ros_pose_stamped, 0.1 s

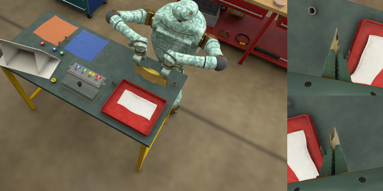R 456 -119 1033, -1 0 -100, -100 1 1, 3. L 459 84 1034, -2 0 -100, 100 0 -2, 3. Base. Camera 1377 269 2271, -49 -17 -85, -46 88 9
right_pose: {position: {x: 0.4557, y: -0.1192, z: 1.0334}, orientation: {x: 0.703, y: -0.711, z: -0.003, w: 0.003}}
right_gripper: {position: 0.0032}
left_pose: {position: {x: 0.4593, y: 0.0835, z: 1.0340}, orientation: {x: -0.706, y: -0.708, z: 0.008, w: 0.006}}
left_gripper: {position: 0.0032}
base: {forward: 0.0000, left: 0.0000, turn_left: 0.000}

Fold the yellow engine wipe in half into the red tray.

right_pose: {position: {x: 0.4557, y: -0.1191, z: 1.0334}, orientation: {x: 0.703, y: -0.711, z: -0.003, w: 0.003}}
right_gripper: {position: 0.0012}
left_pose: {position: {x: 0.4593, y: 0.0836, z: 1.0340}, orientation: {x: -0.706, y: -0.708, z: 0.008, w: 0.005}}
left_gripper: {position: 0.0016}
base: {forward: 0.0000, left: -0.0002, turn_left: 0.000}
